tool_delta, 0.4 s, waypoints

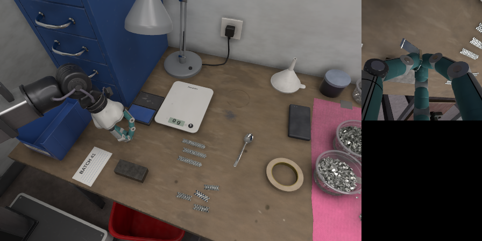R -203 632 406, 33 94 -4, 88 -32 -35, 0, tips 0 -10 146, 5 2 147, -7 3 146. Camera 727, -5 81 58, 100 6 0

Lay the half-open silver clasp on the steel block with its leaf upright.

R446527515524500505500t500506497i489494493m510495494
